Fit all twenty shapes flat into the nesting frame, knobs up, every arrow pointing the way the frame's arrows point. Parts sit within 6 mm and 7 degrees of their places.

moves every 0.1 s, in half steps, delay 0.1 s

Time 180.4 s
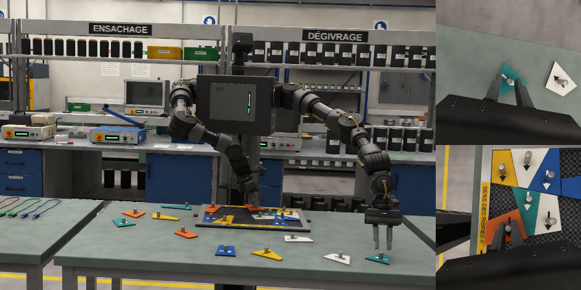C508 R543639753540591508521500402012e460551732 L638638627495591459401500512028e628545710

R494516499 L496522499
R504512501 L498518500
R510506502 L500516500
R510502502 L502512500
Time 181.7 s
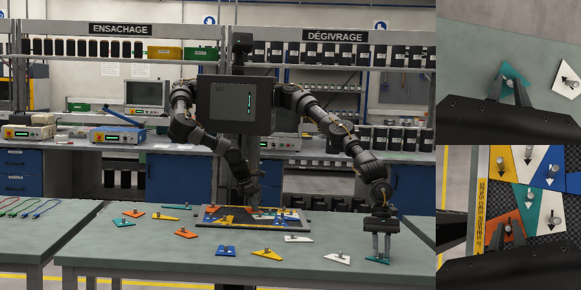C508 R543642753540591509521500402025e460553733 L638645627495591460401499512017e619552708

hold
hold
R500496502 L500494500
R500468502 L500468500
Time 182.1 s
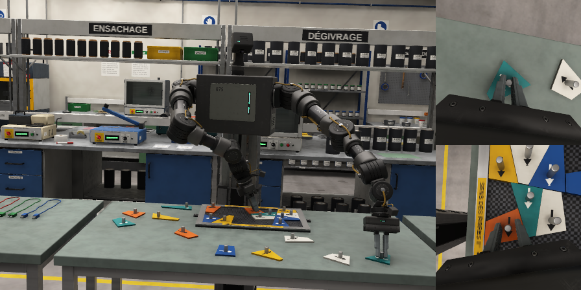C508 R543642753540591509521500402028e460553733 L638644627495591460401499512012e620552708

R498442500 L498440502
R487446495498500502500 L488432512500498500500
R471470495499500504500 L471446527500494500500
R447488488499498506500 L447470543500492500500
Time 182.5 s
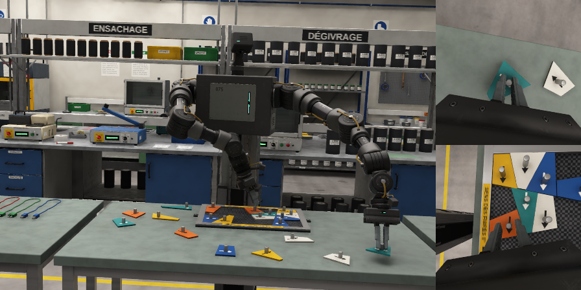C508 R542634753540591508521499402028e459548731 L637635628495591460401500511012e630543711

R428496481499498508500 L427488556500490500500
R411502477496496509500 L408498568500486500500
R401502475496496511500 L400500577500484502500
R398502477496496511500 L397500583502484502500
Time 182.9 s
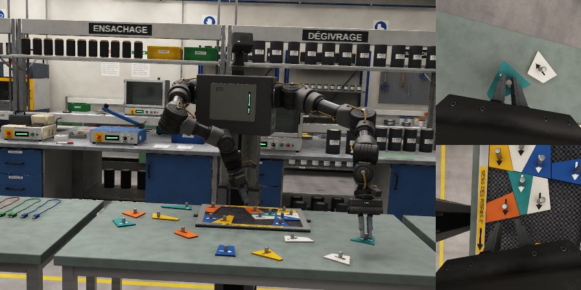C508 R529633750535593507523499403028e450543730 L624631638499591459400501503012e642539719

R399500475496496511500 L399500583502486502500e500500500
R401500476498496512500 L400500581502486500500
R397500473498496512500 L398500581502484500500
R399502475498496512500 L398502581502484500500
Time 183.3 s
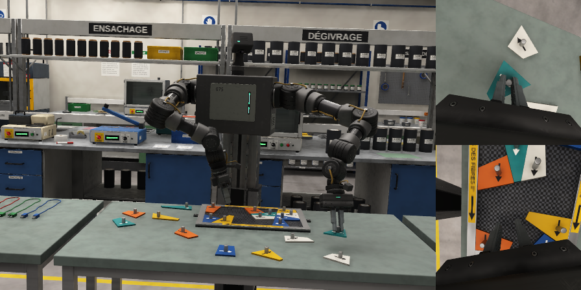C508 R508633745527596505526498403028e436538730 L604631655503591459400500492012e644539720

R399502475496496511500 L398502581500484500500
R399502475496496511500e440472515 L398500581500484500500
R397502475496496511500e440468515 L396500580500484500500e410524447
R399500473498496512500 L396500580502484500500e383504431
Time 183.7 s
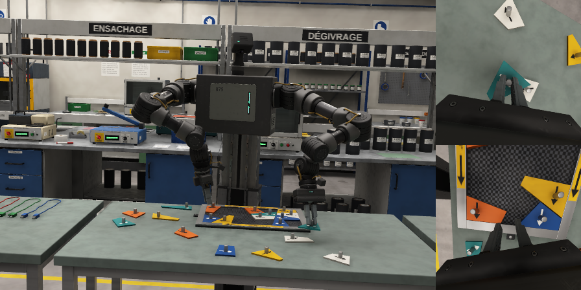C508 R488633740519598504528498404028e422532733 L584631671507591459402499481012e635544714

R397500473498496512500 L396500580502482498500e355482418
R397502475498496512500 L398500581502482498500e326464419
R397502475496496511500e437498535 L398500581502482498500e305456431
R399502475496496511500e439502535 L402498581502484498500e291452455
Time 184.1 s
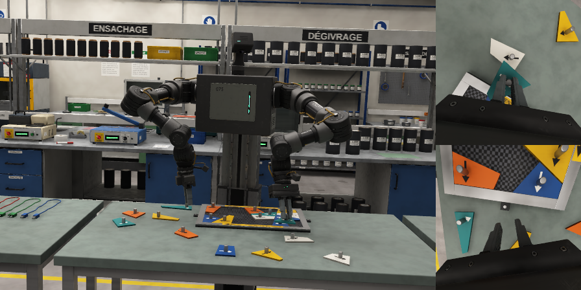C508 R467633735512599503531499405028e410527737 L564631688511591461405499470012e608542700

R401500476498498512500e445494533 L402498581500484498500e281448476
R410500479498498512500 L411498573500484498500e294450501
R422500481498498510500 L426502561500486498500e322454518
R446506486499498508500e474504520 L447510545500490498500e374476523
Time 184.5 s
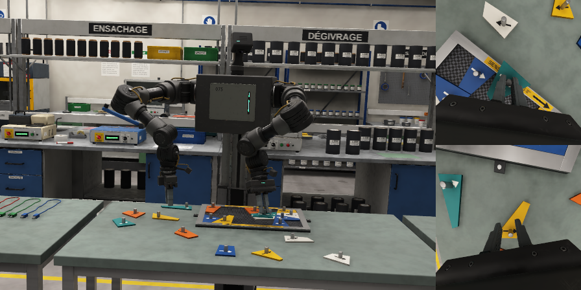C508 R448634730504600501533500406028e400526744 L544631703515591462408499460012e567532695

R467512490499498506500e478522518 L466520530502492498500e427500521
R485516495 L483528515e469518513
R494516497 L495530503
R502514500 L502524500
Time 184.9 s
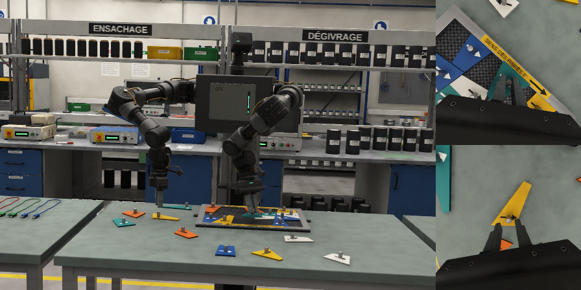C508 R439636728500600500535500406028e395528747 L536634710519591464411500454012e549531699

R502508498 L502514500
L500506500
hold
hold
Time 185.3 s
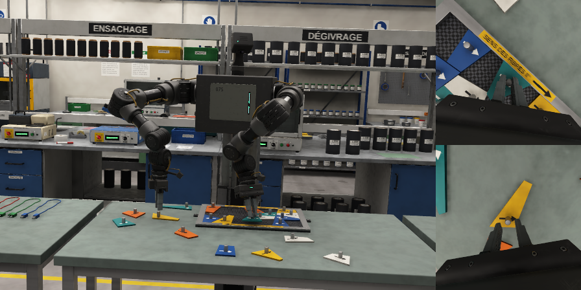C508 R439638728500600500534500406028e396530747 L536638710518592464411500455012e549534699

hold
R500512500 L495506503
R500524502 L489514504498500500500
R500530502 L491518504
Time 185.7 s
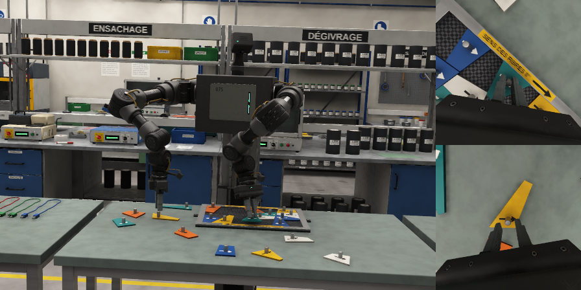C508 R439639728500600500534500406028e396530747 L536639711518592464411500454012e549534699

R498526500 L496516501
R500522500 L503512496
R502518500498500500472 L507510495500500500516
hold
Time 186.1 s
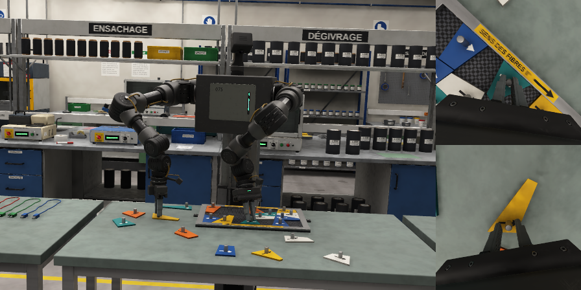C508 R439644728500600500535500406028e397534747 L535642710519591463411500455012e548537700

hold
hold
hold
R500500500
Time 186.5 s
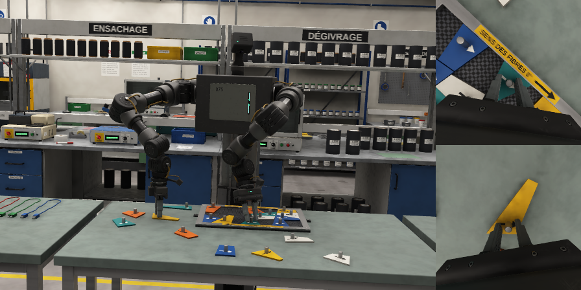C508 R439645728500600500534500406028e397535748 L535642710519591463411500455028e548538700

hold
hold
R500496500 L500494500
R500468500 L500468500
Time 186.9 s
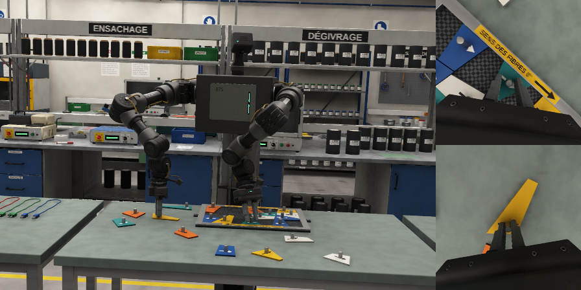C508 R439645728500600500534500406012e397535748 L535642710519591463411500455028e548538700

R502440502500502500500 L498442498
R515432507500510500500 L490446486500504500500
R531446518502522500500 L479470470500508502500
R560468529502540500500 L464488442500514502500e514472492
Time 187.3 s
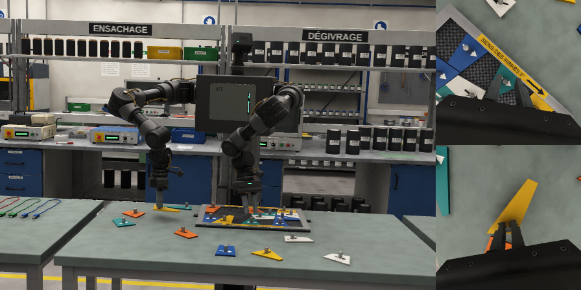C508 R441635729500600499530499405012e395529748 L534634709518591463410500456028e549531699

R583488538500556500500 L451496416500520502500e518474491
R601500547500568500500 L440500395498526502500e535496488
R610502553500576500500 L438500383497534504500e553516487
R616500556500580498500 L446500374493542503500e559518487
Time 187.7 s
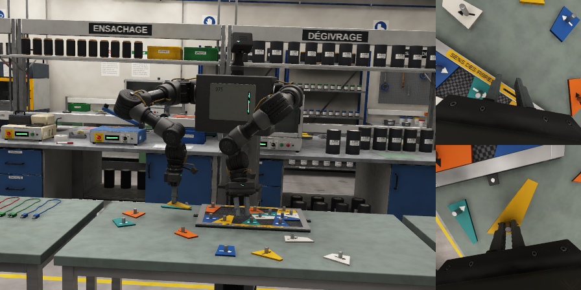C508 R457632737500600500491500400012e403531742 L523633691511591460405498470028e552527697

R613500558500580500500 L457500372491550504500e561516489
R614498556500580500500 L466498368485556503500e563510489
R614498556500580500500e633514462 L472496365483558503500e569516490
R614500556500580500500e644502468 L474498365481554503500e552522495
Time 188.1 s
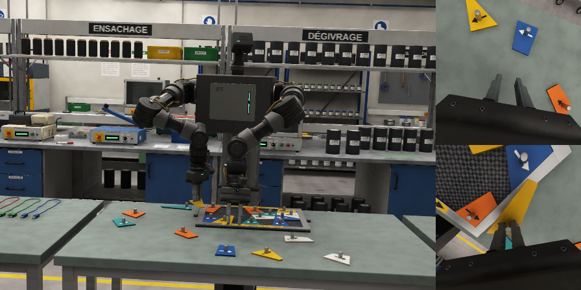C508 R480632748500600500440500420012e424538733 L514633665495588453400496504028e564530695

R611500557500580500500e642508480 L476498367482548501500e533528500
R602500552502574498500e623520496 L478498380484538501500
R585500544500564498500e608510502 L478500398488528500500e489530506
R561508532500546500500e580508505 L479504425490518500500e484532509
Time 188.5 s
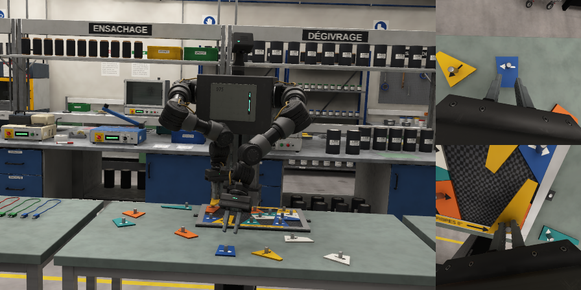C508 R502632758500600500408500461012e452540729 L510632640479583448406498534028e570535695

R539520521500530500500e551516508 L486512453494512501500e484532509
R519528510 L494518479e488524508
R506530503500506500500 L497520493498502500500e491520506
R500524500 L498514500
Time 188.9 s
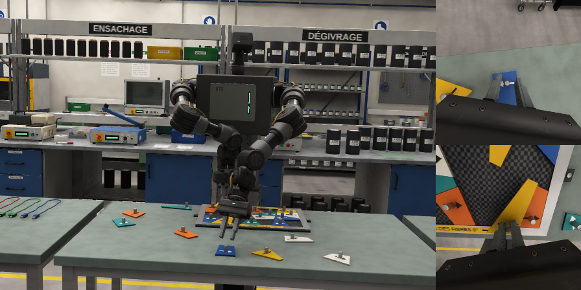C508 R509636762500600500402500478012e464543730 L507635631476581447409499541028e566540696

R498514500 L500508502
hold
hold
hold
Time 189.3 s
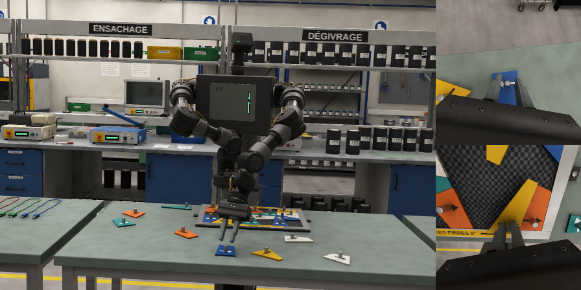C508 R509639762500600500402500479012e463546731 L507636631476581446409500541028e566542697

R503506496 L498512502
R503512492 L498524502
R501516494 L498530502
R500516498498500498500 L500526500
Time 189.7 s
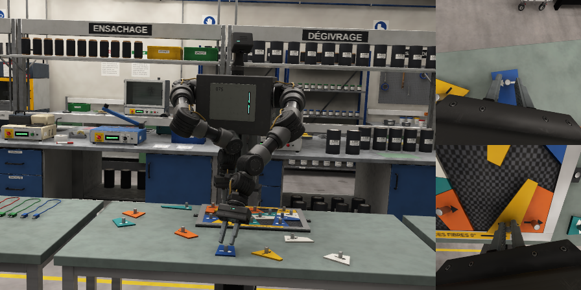C508 R510641761500600500402500479012e463547731 L507639631476581446409500541028e565544698

R497514504 L500524502
R495510507500500500516 L500518502500500500471
hold
hold
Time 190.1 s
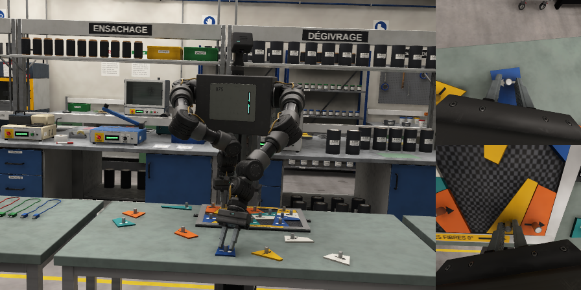C508 R509643761500600500402500479025e462549732 L507644631476581446409500541028e563548699

hold
hold
hold
R500494502 L500494500
R500468502 L500468500
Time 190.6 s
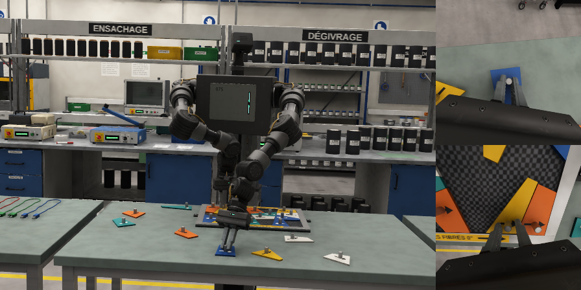C508 R509643762500600500402500479028e462549732 L507644631476581446409500541012e563548699

R500442500 L502440500500498500500
R496448499 L511432504502490500500
R489472502500498500500 L526446511502480500500
R481490505500494500500 L547470519500462500500
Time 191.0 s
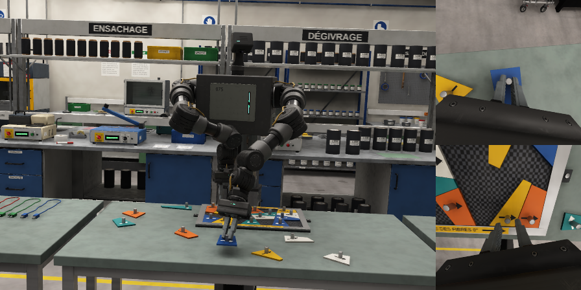C508 R509634762500600500402500479028e463543730 L509633632478581446407500537012e566541696

R473496503500492500500 L564490526500446500500
R469500502500490500500 L579502537500434500500
R467500502500490500500 L585502544500426498500e499514504
R465500504500488500500 L590500551500422498500e493516505
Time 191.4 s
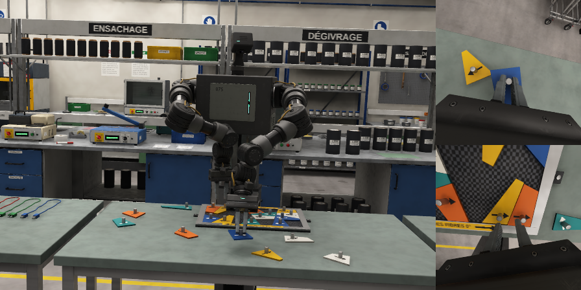C508 R503634762501600500404500473028e459542729 L522631638499581441400499500012e572539695

R464500506500488500500 L587500557500422498500
R462502505500490500500 L586502563500422498500
R465500504500490500500 L583502566502422498500e472514507
R465500504500490500500 L580504574502422498500e459484501
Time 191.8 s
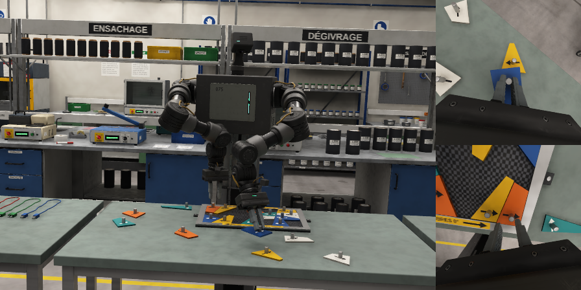C508 R496634763501600500406501466028e452542729 L539631649529581449414499449012e571544697

R465500504500488500500 L575500577500422498500e452454495
R462500505500488500500 L572498583500420498500e454450496
R462500505500488502500 L570496584500420498500e468456496
R464500506500490502500 L565498589502420498500e484470497
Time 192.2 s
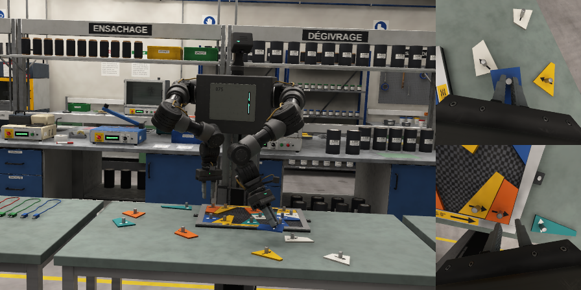C508 R489634764501600500409501458028e445541729 L554631664551581471452499412012e563537696

R467500504500490500500 L562500591502422498500e505480495
R467500502500490500500 L557500590502422500500e518478493
R465500504500490500500 L550502591502422500500e528480491
R465500504500488500500 L544498590502420500500e538476491
